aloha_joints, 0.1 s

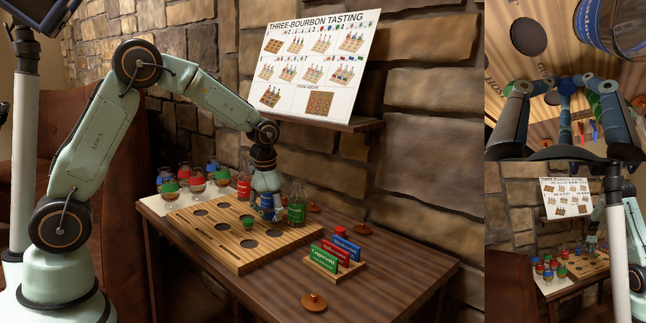R joints 16 14 102 5 46 25, 468 -135 55, 12 -3 -99, 71 -69 11, 24, tips 0 -17 146, 18 11 145, -18 11 146. Torso joints 157. Base. Camera -148 -772 486, 60 75 -29, 78 -63 -1
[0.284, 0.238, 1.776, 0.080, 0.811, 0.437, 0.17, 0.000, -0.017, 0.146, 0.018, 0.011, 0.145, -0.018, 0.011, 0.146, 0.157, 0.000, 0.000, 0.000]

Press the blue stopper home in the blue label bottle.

[0.281, 0.210, 1.741, 0.074, 0.873, 0.448, 0.06, 0.000, 0.002, 0.135, -0.007, -0.003, 0.131, 0.007, -0.005, 0.130, 0.157, 0.000, 0.000, 0.000]
